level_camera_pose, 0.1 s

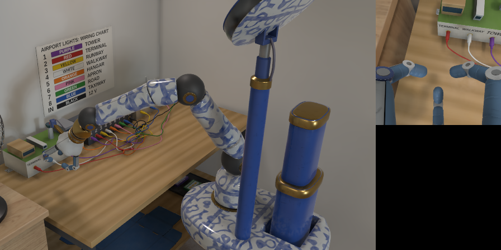R -421 837 1303, -55 79 25, 73 31 61, 41, tips 0 -29 133, 25 15 132, -24 14 133. Base. Camera 960, 2 46 89, 100 -4 0
R395709576445579525573531561041t500500500i500500500m500500500 B500500500

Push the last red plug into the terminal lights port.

done
